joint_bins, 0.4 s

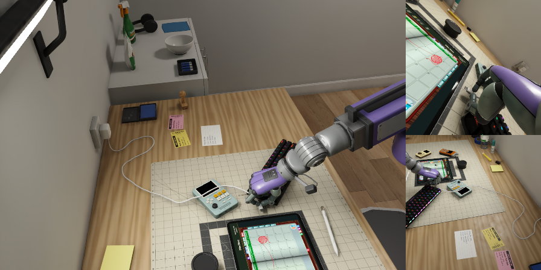R joints -59 76 21 -22 -36 25, 396 509 15, 12 2 -99, 71 70 10, 0, tips 18 38 104, 20 56 104, 7 33 73, -8 29 66, -17 31 59. Torso joints 566. Camera 56 1143 821, 52 -61 -60, -78 -62 -5

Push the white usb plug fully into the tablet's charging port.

128 128 128 128 128 128 0 127 126 129 128 128 128 128 128 131 127 128 131 127 129 131 128
